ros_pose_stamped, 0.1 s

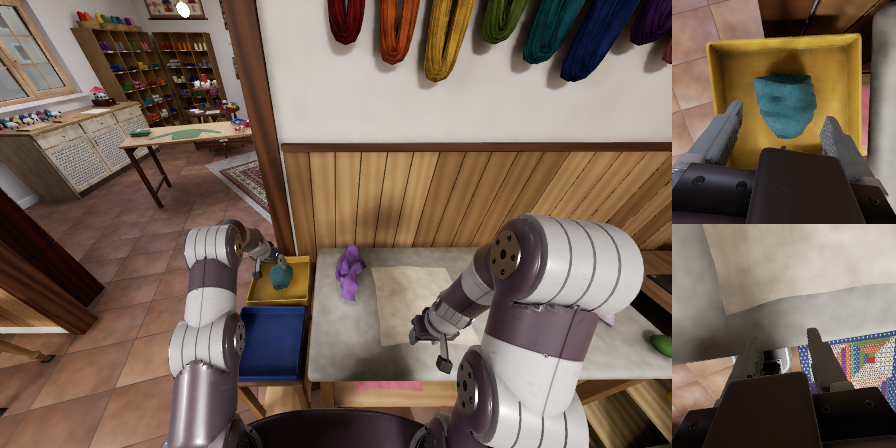R 321 -243 975, 17 0 -99, 1 -100 0, 50. L 638 254 934, 39 -7 -92, -19 -98 0, 86. Base. Camera 30 1 1620, 78 0 -62, 0 -100 0
right_pose: {position: {x: 0.3214, y: -0.2432, z: 0.9751}, orientation: {x: -0.997, y: -0.005, z: -0.083, w: 0.001}}
right_gripper: {position: 0.0496}
left_pose: {position: {x: 0.6381, y: 0.2544, z: 0.9341}, orientation: {x: 0.974, y: -0.096, z: 0.203, w: 0.018}}
left_gripper: {position: 0.0862}
base: {forward: 0.0000, left: 0.0000, turn_left: 0.000}

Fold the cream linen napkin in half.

right_pose: {position: {x: 0.3207, y: -0.2436, z: 0.9753}, orientation: {x: -0.996, y: -0.005, z: -0.084, w: 0.001}}
left_pose: {position: {x: 0.6099, y: 0.2417, z: 0.9475}, orientation: {x: 0.971, y: -0.170, z: 0.169, w: 0.023}}
left_gripper: {position: 0.0736}
